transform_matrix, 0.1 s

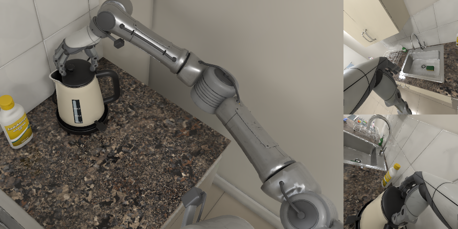R 603 -793 238, 9 1 -100, 99 12 9, 71, tips 12 8 134, 25 95 135, 6 95 135, -11 96 131. L 512 -94 494, 0 0 -100, -100 0 0, 104, tips 9 10 133, 25 -112 135, 6 -113 135, -11 -113 131. Camera 502 24 1087, -15 -59 -80, -99 13 9
right matrix: -0.116 0.989 0.089 0.603 0.993 0.115 0.012 -0.793 0.002 0.090 -0.996 0.238; gripper: 0.071; thumb: 0.012 0.008 0.134; index: 0.025 0.095 0.135; middle: 0.006 0.095 0.135; ring: -0.011 0.096 0.131
left matrix: 0.001 -1.000 -0.002 0.512 -1.000 -0.001 0.002 -0.094 -0.002 0.002 -1.000 0.494; gripper: 0.104; thumb: 0.009 0.010 0.133; index: 0.025 -0.112 0.135; middle: 0.006 -0.113 0.135; ring: -0.011 -0.113 0.131

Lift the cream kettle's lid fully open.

right matrix: -0.116 0.988 0.100 0.604 0.993 0.115 0.015 -0.793 0.004 0.101 -0.995 0.230; gripper: 0.072; thumb: 0.011 0.007 0.134; ring: -0.011 0.095 0.132
left matrix: 0.001 -1.000 -0.003 0.512 -1.000 -0.001 0.002 -0.094 -0.002 0.003 -1.000 0.494
